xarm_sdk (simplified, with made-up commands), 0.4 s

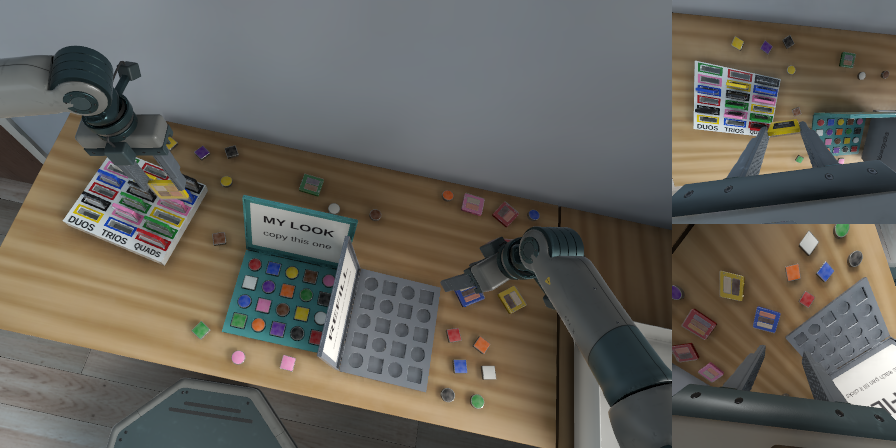R 537 -541 107, 8 20 -98, -62 78 11, 68. L 592 63 215, -5 -15 -99, 11 -98 14, 57. Camera 251 -254 978, 38 -2 -93, 14 -99 7
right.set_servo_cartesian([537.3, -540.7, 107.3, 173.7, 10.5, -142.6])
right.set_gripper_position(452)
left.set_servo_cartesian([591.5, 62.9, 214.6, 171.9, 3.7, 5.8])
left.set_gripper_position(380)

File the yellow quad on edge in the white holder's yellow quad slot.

right.set_servo_cartesian([537.8, -587.6, 49.0, 179.6, 0.7, -149.9])
left.set_servo_cartesian([594.2, 102.7, 138.2, 178.8, 0.1, -11.7])
left.set_gripper_position(341)
